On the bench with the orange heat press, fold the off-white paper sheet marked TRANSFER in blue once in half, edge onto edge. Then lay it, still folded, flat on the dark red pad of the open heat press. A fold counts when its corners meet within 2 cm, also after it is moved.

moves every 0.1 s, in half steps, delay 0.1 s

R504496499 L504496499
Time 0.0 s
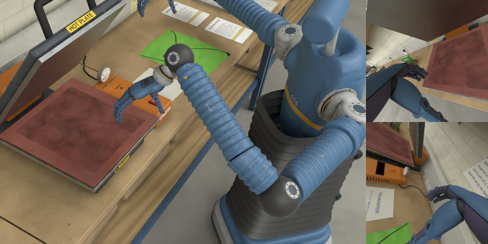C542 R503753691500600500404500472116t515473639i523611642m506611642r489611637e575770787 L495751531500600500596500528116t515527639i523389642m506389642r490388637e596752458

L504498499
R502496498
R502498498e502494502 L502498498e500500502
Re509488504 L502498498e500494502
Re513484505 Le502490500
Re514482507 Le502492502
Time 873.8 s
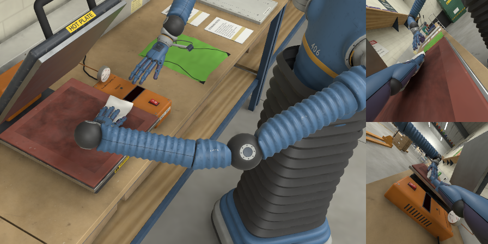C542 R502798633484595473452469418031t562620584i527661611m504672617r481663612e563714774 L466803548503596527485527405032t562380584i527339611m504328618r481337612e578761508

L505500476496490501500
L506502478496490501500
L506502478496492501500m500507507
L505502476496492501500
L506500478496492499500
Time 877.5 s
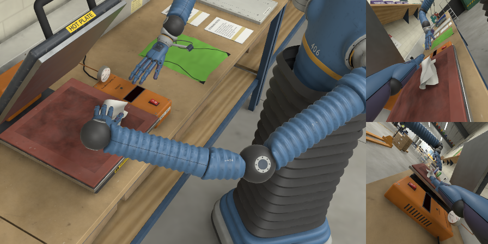C542 R502798633484595473451469418031t562620584i527661611m504672617r481663612e563714774 L468783524498597524506524403032t562380584i527339611m504328617r481337612e587757490

L513486426498480500500
L511490453
L505494483
hold
hold
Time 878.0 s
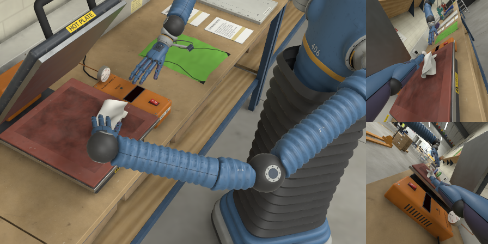C542 R502798633484595473451469418031t562620584i527661611m504672617r481663612e564714775 L469782514496597523515523404032t562380584i527339611m504328617r481337612e591757484

R502496500 L504496499
hold
R504496497 L498502511500506502500
L485512534502520502500
L474520552502532500500
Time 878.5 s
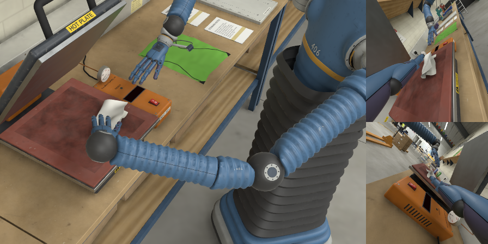C542 R502797633484595473451469418031t562620584i527661611m504672617r481663612e563714774 L468783516496597523511524404032t562380584i527339611m504328617r481337612e590756485

L472522559502534500500
L472522559500534500500
R504496499 L473522557500534500500
L483520546500528500500
L498522529500514500500
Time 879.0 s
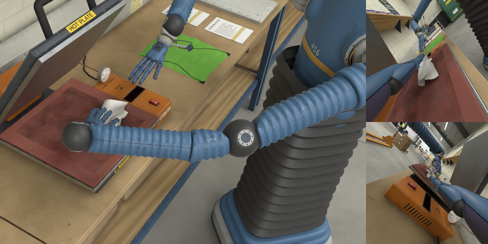C542 R502798633484595473451469418031t562620584i527661611m504672617r481663612e563714774 L460790533504597525479526406032t562380584i527339611m504328617r481337612e570743511

L505524515
L509526512
R504496497 L508522511
L507518505
L505512503
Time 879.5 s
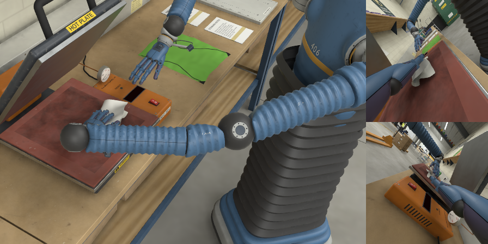C542 R502798633484595473451469418031t562620584i527661611m504672617r481663612e563714774 L460797536505597525478525406032t562380584i527339611m504328617r481337612e570745514

L504512501
R502496500 L506510499
L506510499
L506512499
L506512501
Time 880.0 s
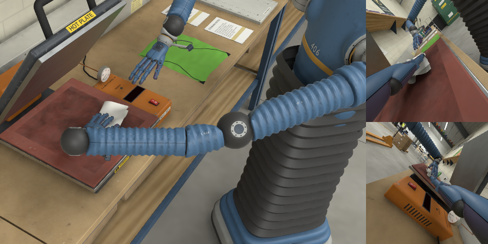C542 R502798633484595473452469418031t562620584i527661611m504672617r481663612e563714774 L460802536505597525478525406032t562380584i527339611m504328617r481337612e569746516

L511510502500496500500
L520506500500488500500
L530504498500480500500
L536502497500474502500m501501502
R504496497 L537500500500472502500e562570446
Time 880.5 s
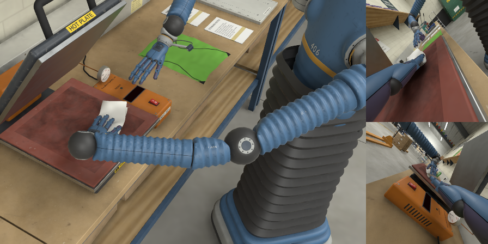C542 R502797633484595473451469418031t562620584i527661611m504672617r481663612e563714774 L464803536502597525488525404033t562380584i527339611m504326615r481337611e576754507

L538498504500472500500m501502503r500501501e558564457
L537498509498474500500m501503504
L535500511498474500500i500501501
R502496500 L535500511500474500500m500504504
L535500511500476500500m500504504
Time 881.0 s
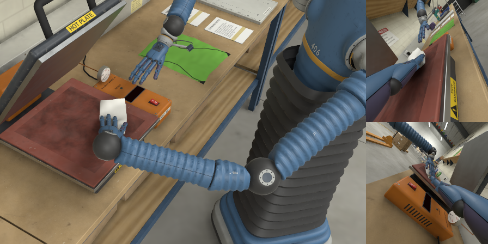C542 R502797633484595473452469418031t562620584i527661611m504672617r481663612e563714774 L473803538495597525514525404032t562380584i527339611m504326616r481337612e595773491

L533500513500476500500m500504504
L532500516498476500500
L532500516498478500500m500504504
L532500518498478500500
L530500518498478500500m501504505
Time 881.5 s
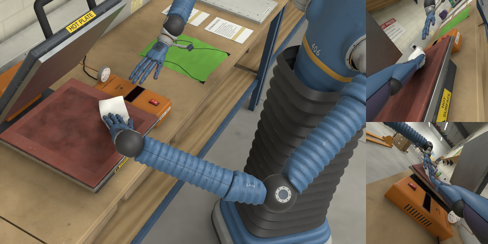C542 R502797633484595473452469418031t562620584i527661611m504672617r481663612e563714774 L480803542489597523534526410032t562380584i527339611m504328617r481338612e608781483

L529500521500480498500
L529500521500480498500m501504505
L527500521498480500500
L527500521498480500500
L527500523498482498500
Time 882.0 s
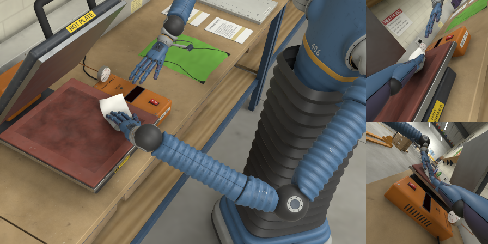C542 R502797633484595473451469418031t562620584i527661611m504672617r481663612e563714774 L486803547485597522549526417032t562380584i527339611m504327617r481338612e616785480

L525500523498482498500
L525500523498482498500
L520502518498486498500
Lm501504505
L505500503
